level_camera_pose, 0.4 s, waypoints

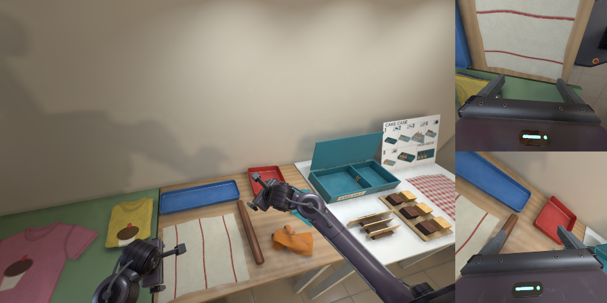R 128 601 440, -16 76 63, 65 -40 64, 110. L -221 673 198, -5 98 20, 23 21 -95, 110. Base. Head -14 40. Camera 784, 0 65 76, 100 0 0
R532650360484576563565460564110 L445668300495598520523521405110 B500500500 E500500

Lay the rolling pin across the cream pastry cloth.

R531659357495584554585475547110
